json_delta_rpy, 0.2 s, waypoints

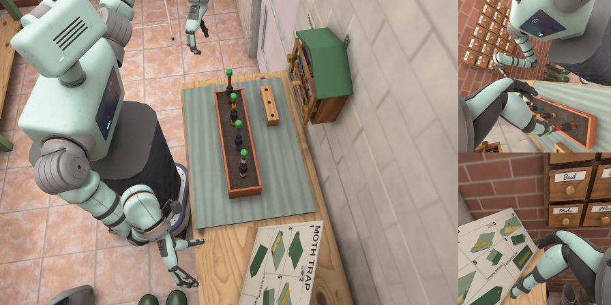R 429 -412 1045, 75 -2 -66, -4 -100 -2, 81, tips 13 -10 103, 18 89 104, 3 90 105. L 361 215 1139, 26 -2 -97, 29 96 6, 57, tips 13 -5 105, 20 -74 105, 5 -74 105. Base. Camera 531 -505 1857, -6 44 -90, 99 10 -2

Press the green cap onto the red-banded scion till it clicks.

{"right": {"position": {"x": 0.1, "y": -0.2, "z": -0.3}, "rotation": {"roll": 0.1, "pitch": 0.0, "yaw": 0.0}}, "left": {"position": {"x": -3.4, "y": 0.2, "z": 0.6}, "rotation": {"roll": 0.0, "pitch": 0.1, "yaw": -0.1}, "grip": 0.74, "thumb": {"thumb_x": 0.1, "thumb_y": 1.8, "thumb_z": 0.0}, "index": {"index_x": 0.0, "index_y": -1.4, "index_z": -0.1}, "middle": {"middle_x": 0.0, "middle_y": -1.8, "middle_z": -0.1}}, "base": {"forward": 0.0, "left": -0.2, "turn_left": 0.0}}
